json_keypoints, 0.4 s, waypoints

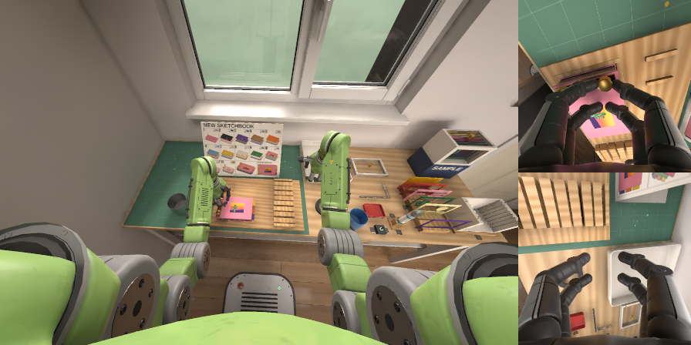R 574 -215 188, 25 4 -97, 97 -1 25, 39, tips 19 -28 147, 18 28 147, -18 28 147, -18 -28 147. L 473 192 71, -4 -13 -99, 95 -30 0, 18, tips 19 17 147, 18 -17 147, -18 -9 144, -18 9 144. Base. Head 2 55. Camera 106 3 834, 58 2 -82, 4 -100 0
{"right": {"points": [543.3, -219.9, 304.2, 545.0, -214.5, 180.7, 602.5, -215.2, 195.8], "thumb": [18.6, -27.8, 146.7], "index": [18.4, 27.7, 147.0], "middle": [-18.4, 28.0, 146.6], "ring": [-18.4, -28.1, 146.8]}, "left": {"points": [477.5, 208.2, 189.8, 491.2, 186.8, 71.0, 455.2, 198.0, 70.8], "thumb": [18.9, 17.1, 146.9], "index": [18.4, -16.6, 146.8], "middle": [-18.4, -9.4, 143.6], "ring": [-18.4, 8.7, 144.3]}, "base": [0.0, 0.0, 0.000], "head": [0.042, 0.954]}

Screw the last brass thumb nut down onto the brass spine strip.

{"right": {"points": [543.1, -220.0, 304.2, 544.8, -214.5, 180.7, 602.4, -215.3, 195.8], "thumb": [18.6, -27.9, 146.7], "index": [18.4, 27.8, 147.0], "middle": [-18.4, 27.5, 146.8], "ring": [-18.4, -27.6, 147.0]}, "left": {"points": [477.1, 209.2, 189.0, 466.2, 192.3, 70.1, 458.0, 213.1, 70.0], "thumb": [18.7, 11.7, 145.1], "index": [18.4, -9.5, 144.5], "middle": [-18.4, -9.5, 143.5]}, "base": [0.0, 0.1, 0.000]}
